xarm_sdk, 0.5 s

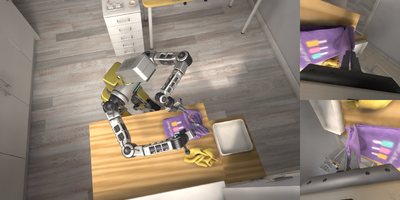R 565 -71 177, 19 69 -70, -48 -55 -68, 7. L 447 33 178, 66 28 -69, 49 54 68, 7. Base. Camera 563 -472 1459, -25 32 -91, 85 53 -4
right.set_servo_cartesian([564.6, -71.3, 177.3, -135.7, 13.0, -28.7])
right.set_gripper_position(54)
left.set_servo_cartesian([446.7, 33.0, 177.7, 135.4, 12.9, 125.8])
left.set_gripper_position(50)
base.move(0.0, 0.0, 0.0)

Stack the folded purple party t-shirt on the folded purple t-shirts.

right.set_servo_cartesian([550.7, -86.3, 166.3, -135.7, 12.9, -28.7])
right.set_gripper_position(44)
left.set_servo_cartesian([433.0, 17.1, 167.2, 135.7, 13.3, 126.4])
left.set_gripper_position(33)
